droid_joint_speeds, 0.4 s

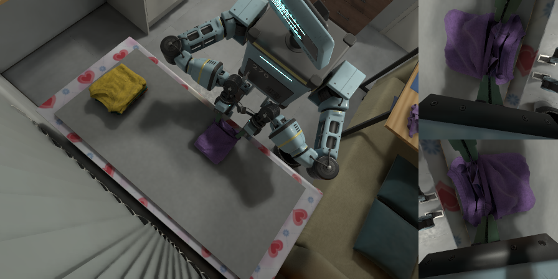R joints 91 32 -86 136 50 -92 8, 374 -66 71, 42 16 -90, 91 1 42, 2. L joints 97 32 -92 136 52 -88 13, 370 62 71, 42 -17 -89, -91 0 -42, 3. Torso joints 471. Base. Camera 826 37 1086, -32 -7 -95, -62 77 16

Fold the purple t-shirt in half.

[0.03, 0.00, -0.03, 0.03, 0.01, 0.01, 0.05, 0.78, -0.01, 0.00, 0.00, 0.02, -0.01, -0.01, 0.02, 0.79, 0.001, 0.000, 0.000, 0.000]
